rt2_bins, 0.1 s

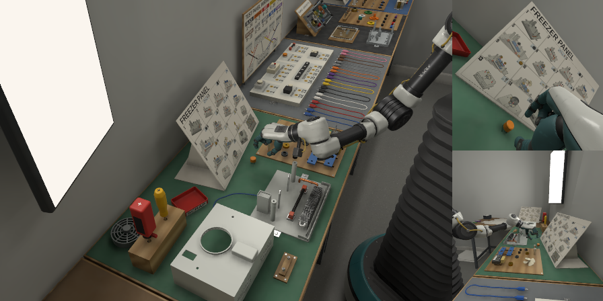R 533 -464 73, 11 -39 -91, 52 -76 39, 22, tips 15 21 124, 15 72 125, 6 43 74, -10 40 66, -21 39 59. Base. Camera 1183 322 927, -41 -65 -64, -83 55 -3

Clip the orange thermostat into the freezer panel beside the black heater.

0 128 126 126 127 128 127 224 127 122 129 127 135 130 129 128 130 128 128 130 129 127 130 128 128 128
